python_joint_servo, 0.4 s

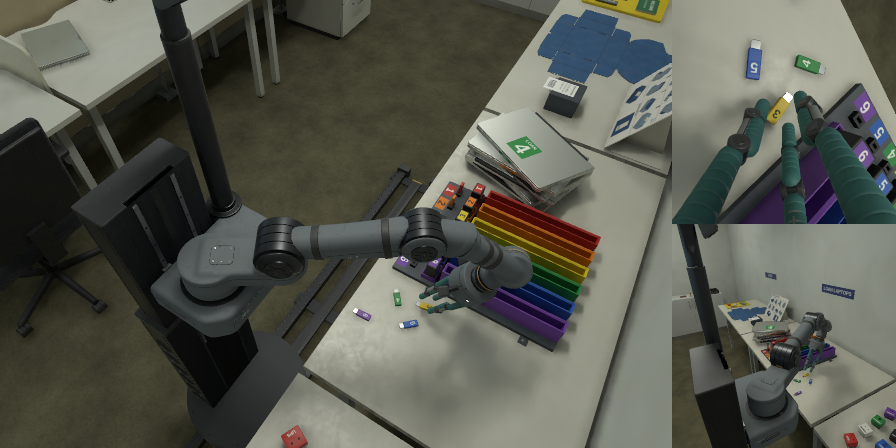R joints -34 3 72 54 -18 96 -99, 474 328 58, -46 -6 -88, -88 -11 47, 34. Torso joints 796. Base. Camera 591 -326 1192, -33 51 -79, 84 54 0
arm.servo_j([-0.596, 0.047, 1.261, 0.938, -0.313, 1.674, -1.730])
arm.gripper.move(0.034)
torso.move(0.796)
base.move(0.000, 0.000, 0.000)

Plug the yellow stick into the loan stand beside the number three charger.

arm.servo_j([-0.570, 0.032, 1.331, 0.829, -0.345, 1.767, -1.776])
